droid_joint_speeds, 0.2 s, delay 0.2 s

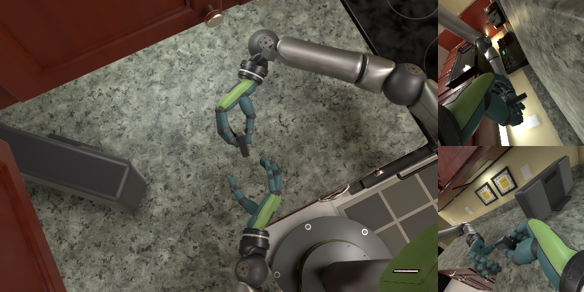R joints 68 8 -60 51 131 -80 -7, 539 98 1090, -83 44 -35, 45 89 5, 10, tips 16 33 124, 21 59 125, 3 57 126, -13 56 121, -28 54 110. L joints 15 65 -41 131 2 -4 -30, 476 130 1044, 97 -24 -10, 23 97 -5, 70, tips 15 -5 125, 21 -89 125, 4 -89 125, -12 -90 122, -28 -92 108. Camera 363 323 2127, 19 -17 -97, -68 -74 0

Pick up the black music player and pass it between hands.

[-0.03, 0.01, 0.03, 0.03, 0.03, 0.01, 0.03, 1.00, 0.000, 0.000, 0.000, 0.000, 0.000, 0.000, 0.000, 0.000, 0.000, -0.001, 0.005, 0.007, 0.000, 0.000, 0.000, 0.01, -0.02, -0.01, 0.01, -0.01, -0.02, -0.01, 0.28, 0.000, 0.000, 0.000, 0.000, 0.000, 0.000, 0.000, 0.000, 0.000, 0.000, 0.000, 0.000, 0.000, 0.000, 0.000]
